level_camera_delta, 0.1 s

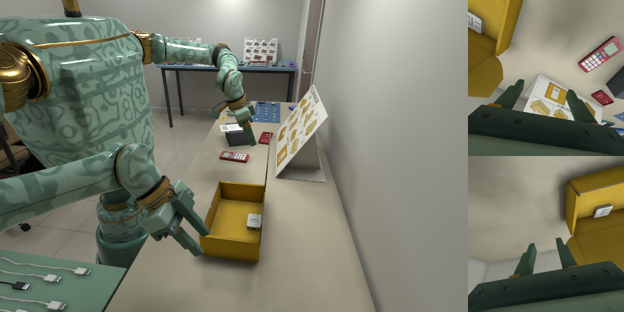R -74 407 347, 55 83 -9, 17 0 99, 40. L 53 385 786, 33 94 4, -18 2 98, 84. Base. Camera 1416, 0 51 86, 100 1 0

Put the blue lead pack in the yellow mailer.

R500500500500500500500 L503505552501491501502
